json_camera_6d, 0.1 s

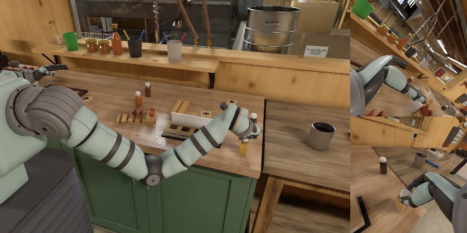R 253 77 851, -7 51 86, 99 -8 12, 9, tips 13 24 104, 13 55 105, 5 37 58. L -528 -211 1074, 98 6 -19, -19 51 -84, 81, tips 13 10 103, 18 -89 104, 3 -89 105. Base. Camera 1494, 0 -86 -51
{"right": {"position": [0.253, 0.077, 0.851], "rotation": [-0.127, -0.859, 0.496, 0.990, -0.076, 0.121], "gripper": 0.009, "thumb": [0.013, 0.024, 0.104], "index": [0.013, 0.055, 0.105], "middle": [0.005, 0.037, 0.058]}, "left": {"position": [-0.528, -0.211, 1.074], "rotation": [-0.052, -0.858, -0.511, -0.193, 0.511, -0.838], "gripper": 0.081, "thumb": [0.013, 0.010, 0.103], "index": [0.018, -0.089, 0.104], "middle": [0.003, -0.089, 0.105]}, "base": [0.000, 0.000, 0.000]}

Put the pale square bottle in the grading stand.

{"right": {"position": [0.253, 0.072, 0.848], "rotation": [-0.127, -0.859, 0.497, 0.990, -0.076, 0.121], "gripper": 0.000, "thumb": [0.014, 0.035, 0.102], "index": [0.014, 0.046, 0.103], "middle": [0.005, 0.037, 0.056]}, "left": {"position": [-0.527, -0.211, 1.074], "rotation": [-0.052, -0.858, -0.512, -0.193, 0.511, -0.837], "gripper": 0.081, "thumb": [0.013, 0.010, 0.103], "index": [0.018, -0.089, 0.104], "middle": [0.003, -0.089, 0.105]}, "base": [0.000, 0.000, 0.000]}
